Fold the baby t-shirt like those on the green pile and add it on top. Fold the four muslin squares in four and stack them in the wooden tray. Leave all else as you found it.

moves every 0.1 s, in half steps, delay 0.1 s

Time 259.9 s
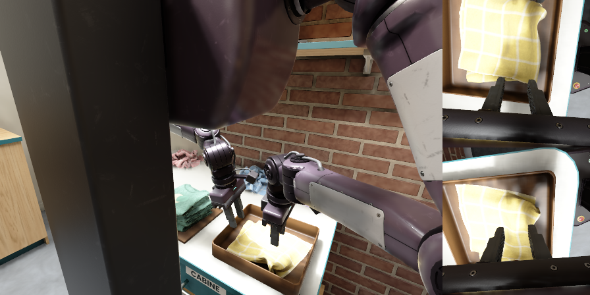C519 R541604372506599514444515418034e558537273 L514604391526597501443516419034e432523423

R563446539495500513503 L524448555502496527500e556460542
R565450546492500506506 L527452560499498522503e539436552
R568454553490500500500 L535458563498498518500e526418557
R569458555488500497500 L540462567496498516500e518412554
R563468547488502497500 L536470560497500514500e505424542
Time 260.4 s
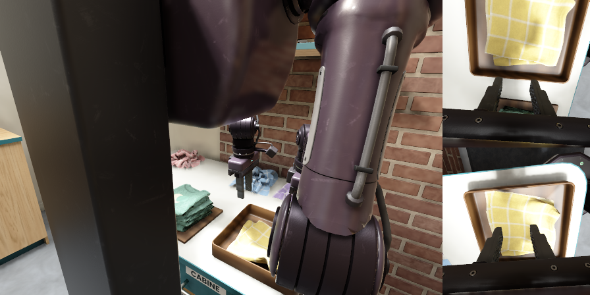C519 R557591383499600506444504417040e530543289 L521591408506600501443505418041e457512434

R547478537490502500500 L528480546498500510500e491442531
R528486523 L516490526e475462521
L506496508500500502500
hold
hold
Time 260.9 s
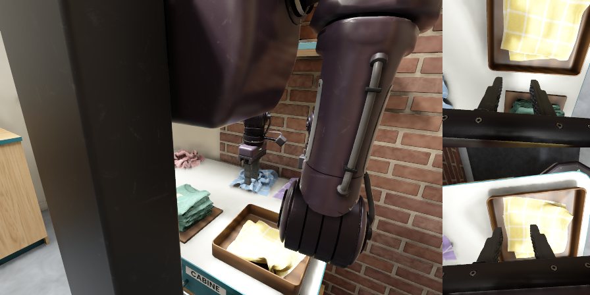C519 R566586390500600499443499418040e536546304 L526586417500600500443500418041e466500439

hold
L504504499
L504504499
L504504499
L504504499
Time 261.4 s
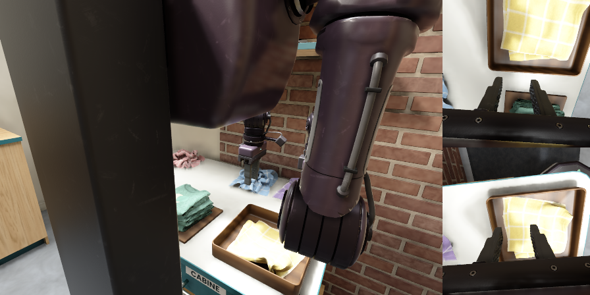C519 R566587390500600500443499418040e536546304 L526587417500600500443500418041e466500439

hold
hold
hold
R491510488500498500497
R478518472
R466526459
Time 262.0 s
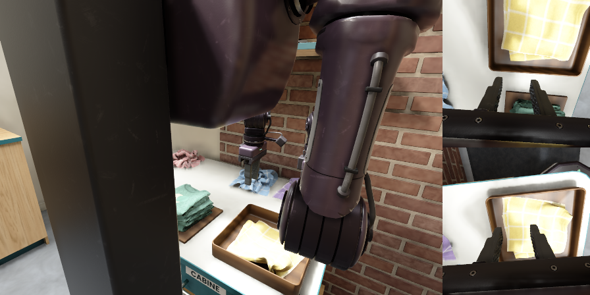C519 R565587389500600499443499418040e536546303 L527587418500600500443500418041e467500439

R460534452
R458540449
R462544452502500500473
R463546457
R464548459501500502483
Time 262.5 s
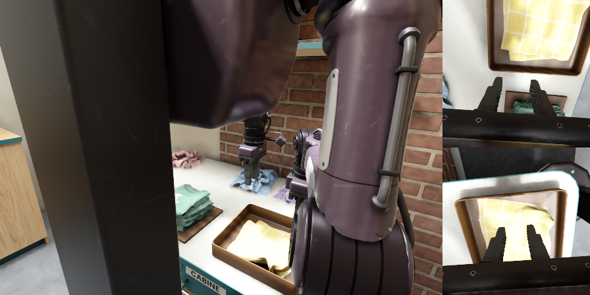C519 R554597377501600500444500417023e535543286 L526587417500600500443500418041e467500439

R466552461
R467554464500500502495
R474548471
R482536479
R492520490
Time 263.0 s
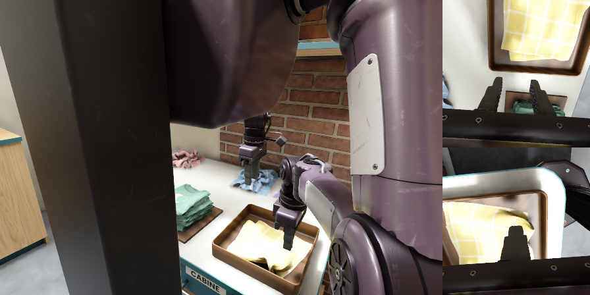C519 R544610367500600499443500418000e540539275 L527587417500600500443500418041e467500439

R500508498502500500500
R501502502
hold
hold
hold
R502498500
